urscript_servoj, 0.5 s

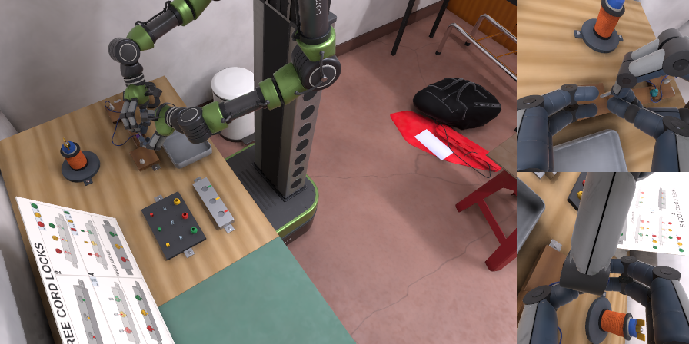R joints -8 -16 98 26 -75 -42, 425 -34 123, 51 73 -45, 48 19 85, 0, tips 0 -5 128, 12 6 130, -12 3 129. L joints -20 -18 91 77 -53 37, 414 -23 108, 59 -44 -67, -35 -89 27, 9, tips 0 13 129, 12 -13 130, -12 -13 131. Torso joints 799. Base. Camera 567 781 1018, -33 -45 -83, -81 58 0
servoj([-0.1365, -0.2761, 1.7055, 0.4562, -1.3059, -0.7353]) # right
rq_move(255) # right
set_thumb([0.000, -0.005, 0.128]) # right
set_index([0.012, 0.006, 0.130]) # right
set_middle([-0.012, 0.003, 0.129]) # right
servoj([-0.3484, -0.3077, 1.5919, 1.3482, -0.9256, 0.6461]) # left
rq_move(236) # left
set_thumb([0.000, 0.013, 0.129]) # left
set_index([0.012, -0.013, 0.130]) # left
set_middle([-0.012, -0.013, 0.131]) # left
set_torso([0.799])
set_base([0.000, 0.000, 0.0000])

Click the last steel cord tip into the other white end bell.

servoj([-0.1389, -0.2766, 1.7050, 0.4554, -1.3032, -0.7331]) # right
set_thumb([0.000, -0.001, 0.126]) # right
set_index([0.012, 0.000, 0.127]) # right
set_middle([-0.012, 0.000, 0.128]) # right
servoj([-0.3054, -0.3286, 1.6077, 1.3468, -0.9645, 0.6293]) # left
rq_move(232) # left
set_thumb([0.000, 0.016, 0.130]) # left
set_base([0.000, 0.000, 0.0002])
